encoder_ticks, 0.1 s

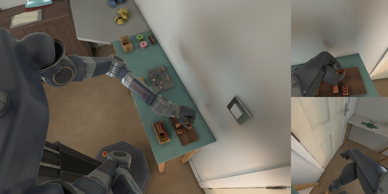R joints -46 27 78 141 -28 -106 33, 345 -328 239, 41 26 -87, 19 -96 -20, 96, tips 15 -12 123, 21 106 124, 4 106 125, -13 107 122, -28 104 102. L joints 28 47 -94 86 11 -58 96, 529 -6 66, 9 -39 -92, -97 -24 0, 4, tips 15 -31 124, 17 -57 125, 6 -43 67, -10 -40 59, -21 -40 54. Torso joints 690. Base. Camera 281 -225 855, 10 49 -86, 94 -32 -8
1521,2358,2939,3656,1733,842,2426,96,15,-12,123,21,106,124,4,106,125,-13,107,122,-28,104,102,2368,2579,983,3027,2170,1387,3136,4,15,-31,124,17,-57,125,6,-43,67,-10,-40,59,-21,-40,54,690,0,0,2048

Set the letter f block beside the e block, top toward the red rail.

1515,2354,2945,3655,1736,845,2430,96,15,-12,123,21,106,124,4,106,125,-13,107,122,-28,104,102,2253,2532,1062,3003,2062,1203,3323,0,17,-47,119,19,-42,120,6,-43,65,-10,-41,57,-21,-41,53,691,0,0,2048
